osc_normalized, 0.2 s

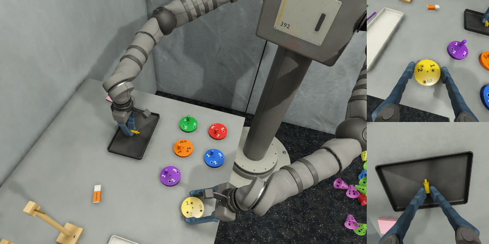R 655 -353 17, 1 -2 -100, 92 40 0, 10. L 746 32 25, 31 -60 -74, -89 -46 0, 73. Camera 982 185 873, -46 -37 -80, -62 78 -1

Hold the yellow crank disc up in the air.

[0.000, 0.000, 0.000, 0.000, 0.000, 0.000, 1.00, -0.004, -0.008, 0.004, -0.006, 0.005, 0.245, 0.01]
